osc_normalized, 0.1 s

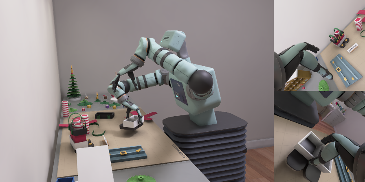R 408 35 83, 0 0 -100, -77 64 0, 60, tips 13 4 105, 18 78 107, 3 74 106. L 489 275 309, 0 0 -100, -100 0 0, 81, tips 13 10 103, 18 -89 104, 3 -90 105. Base. Camera 696 1439 539, -21 -96 -20, -97 22 -3

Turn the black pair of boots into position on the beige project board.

[0.006, -0.003, -0.006, -0.003, 0.001, -0.117, -0.11, 0.000, 0.000, 0.000, 0.000, 0.000, 0.000, 0.000, 0.000, 0.000, 0.000, 0.000, 0.000, 0.000, 0.000, 0.000, -1.00, 0.000, 0.000, 0.000, 0.000, 0.000, 0.000, 0.000, 0.000, 0.000, 0.000, 0.000, 0.000]
